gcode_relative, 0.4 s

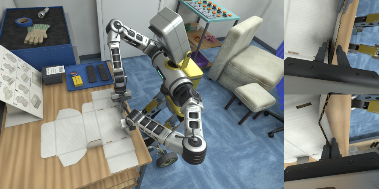R 340 33 55, 0 43 -90, -100 0 0, 3. L 344 142 58, 0 -42 -91, -100 -1 0, 29. Base. Camera 535 647 902, -31 -61 -73, -93 35 10

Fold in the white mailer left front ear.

T1 G91 G1 X0.0 Y0.0 Z0.0 A0.0 B0.0 C0.0 S0.0
T2 G91 G1 X1.7 Y2.6 Z3.1 A0.0 B-0.1 C0.1 S39.7
